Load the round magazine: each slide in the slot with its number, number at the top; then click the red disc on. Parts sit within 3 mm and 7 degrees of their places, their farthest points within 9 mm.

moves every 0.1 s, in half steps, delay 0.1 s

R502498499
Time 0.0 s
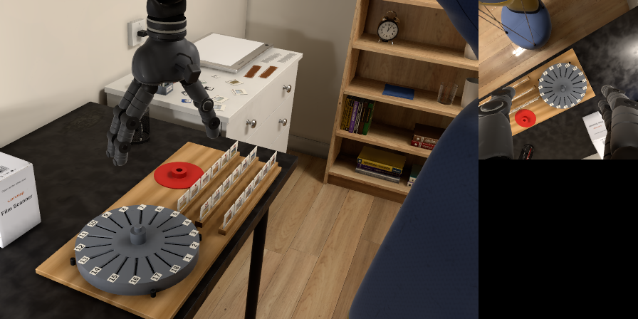C529 R477597437499600499416499445152t500408677i515590678m485590678e572494497

hold
R503498503 B500500502
R504498507500502500500 B500500505
R506498513500504500500 B500500507
R505498517500504500500 B500500508
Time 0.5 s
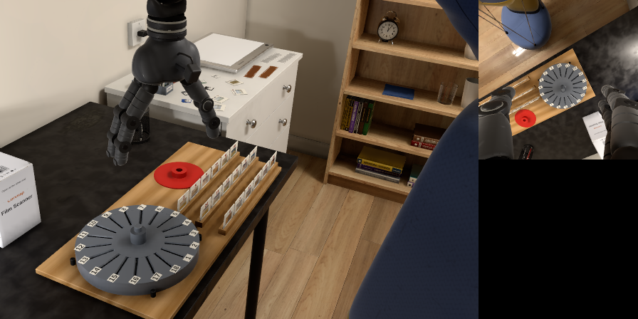C529 R477597437499600499416499445152t500408677i515590678m485590678e571494497

R507498521500504500500 B500500511
R509498522500504500500 B500500513
R510498526500506500500 B500500514
R510498531500508500500 B500500516
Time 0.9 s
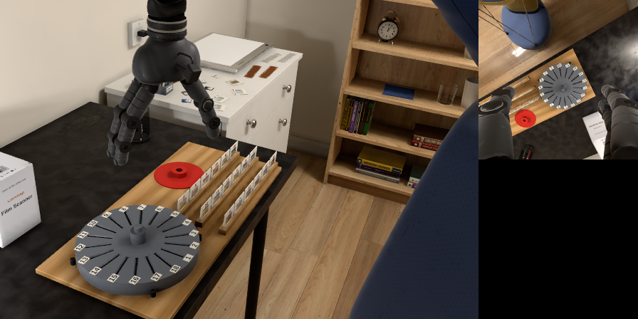C529 R477597437499600499417499445152t500408677i515590678m485590678e570495499

R511498534502508499500 B500500518
R513498536502508499500 B500500519
R514498538500508500500 B500500520
R515498541500508500500e523500533 B500500522
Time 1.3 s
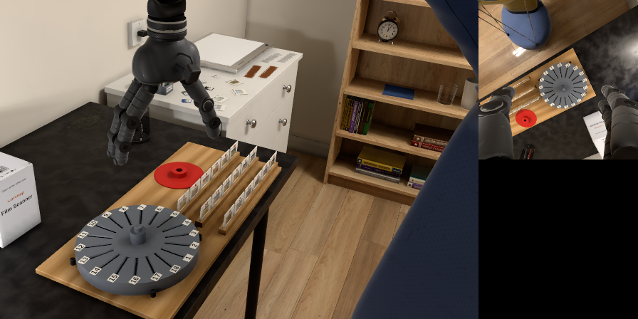C529 R477597438500600499416499445152t500408677i515590678m485590678e568495502

R514498544500508500500 B500500523
R516498543502510499500 B500500523
R516498545502510499500 B500500523
R514498546500510500500 B500500524
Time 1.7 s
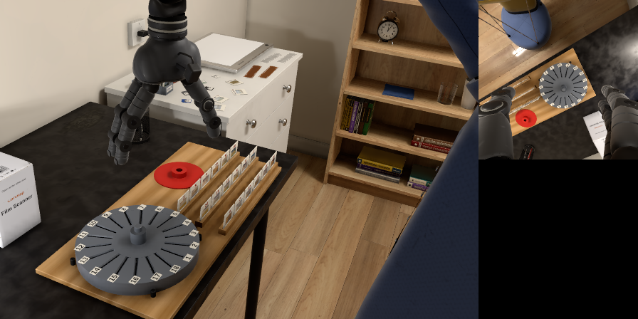C529 R477597438500600499416499445152t500408677i515590678m485590678e565495506

R514496546500510500500 B500500524
R514498546500510500500 B500500524
R516498543500508500500e523498533 B500500524
R516498543502508499500 B500500524
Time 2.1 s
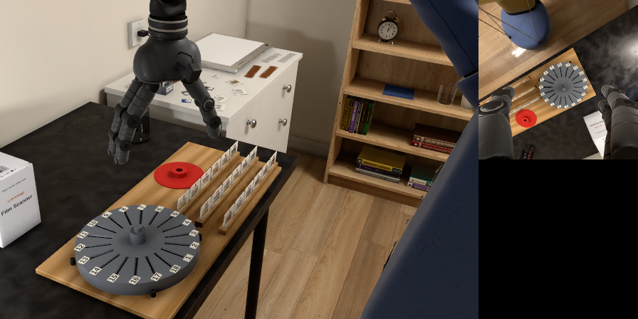C529 R477597438499600499416499446152t500408677i515590678m485590678e562496510

R515498539502510499500 B500500523
R512498538500510500500 B500500521
R510498539500508500500 B500500520
R511498536502506499500 B500500519
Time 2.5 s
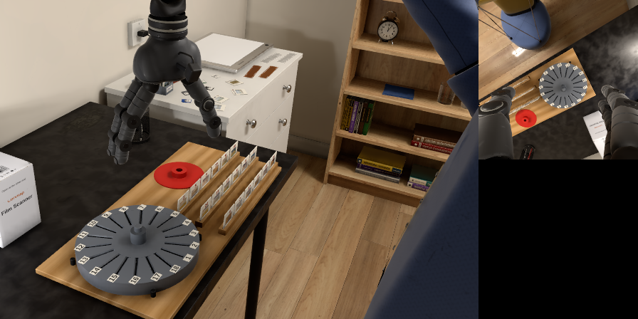C529 R477597438499600499416499446152t500408677i515590678m485590678e559496513

R512498532502506499500 B500500518
R511498528500508500500 B500500517
R508498527500506500500 B500500515
R507498523500504500500 B500500513
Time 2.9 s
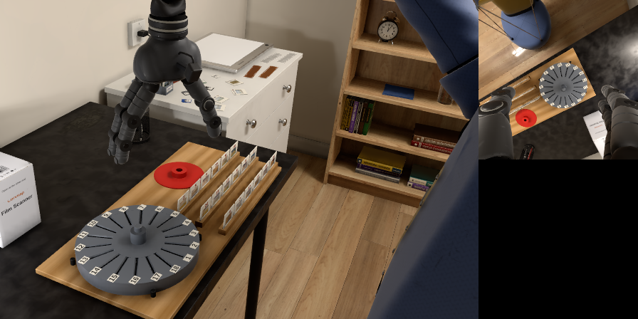C529 R477597438499600499416499446152t500408677i515590678m485590678e556497516

R507498517500504500500e512498511 B500500511
R506498513502504499500e509498510 B500500509
R505498509e504502507 B500500507
R502500506500502500500e502504508 B500500505
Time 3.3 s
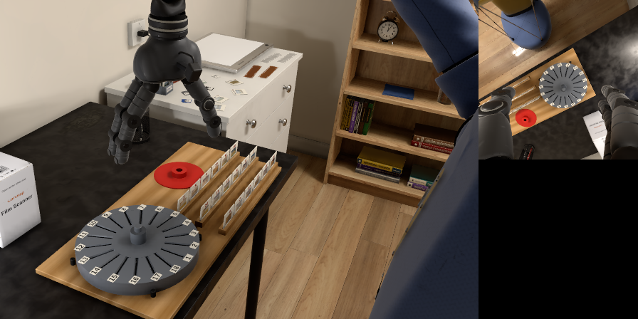C529 R477596438499600499416499445152t500408677i515590678m485590678e554496517

R501500502
hold
R501498497
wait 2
R501502504500496500500t500508500i500492500m500492500e506496500
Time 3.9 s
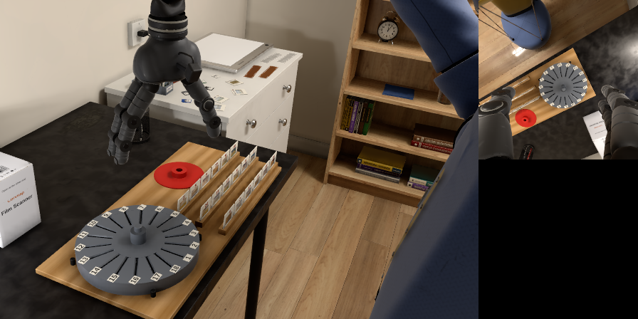C529 R477597438499600499416499445152t500408677i515590678m485590678e554497518

R504506511500490500500t500512500i500488500m500488500e517486501
R508510525500480500500t500511500i500489500m500489500e527480506
R512514538500472500500t500509499i500490499m500490499e529488518
R514522550500462500500t500507499i500489499m500489499e527500533
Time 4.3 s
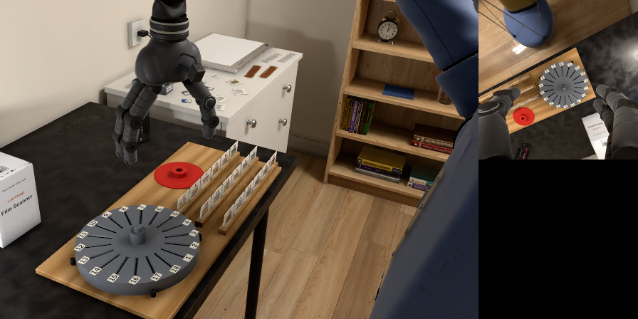C529 R478598441499600499421499439137t500419677i515579679m485579679e558494518

R515526560500456500500t500506500i500489500m500489500e528506542
R518532572500448500500t500506500i500488500m500488500e533506546
R520534577500444500500t500507500i500487500m500487500e536508547
R521538581500440500500t500508500i500488500m500488500e535514552
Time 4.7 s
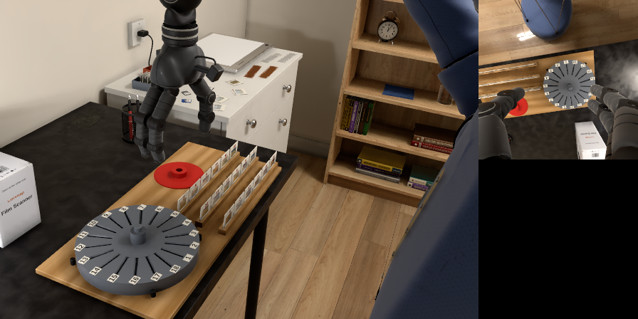C529 R481605455500600499445499416117t500427677i515567678m485567678e565494526

R522540590500436500500t500508500i500488500m500488500e532524561
R521544594500432500500t500508500i500488500m500488500
R524546595500430500500t500509500i500488500m500488500
R525548593503430501500t500510500i500488500m500488500
